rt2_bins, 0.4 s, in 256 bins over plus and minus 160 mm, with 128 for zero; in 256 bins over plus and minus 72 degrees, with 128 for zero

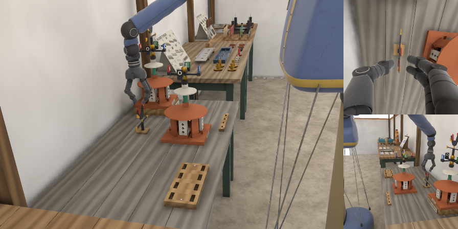R 841 -374 192, -5 1 -100, -100 6 5, 30, tips 0 -27 177, 15 25 178, -15 26 178. Base. Camera 327 1248 784, 19 -91 -38, -98 -18 -6

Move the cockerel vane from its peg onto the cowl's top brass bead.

0 129 128 93 128 127 127 205 128 128 128 128 128 128 128 128 128 128 128 128
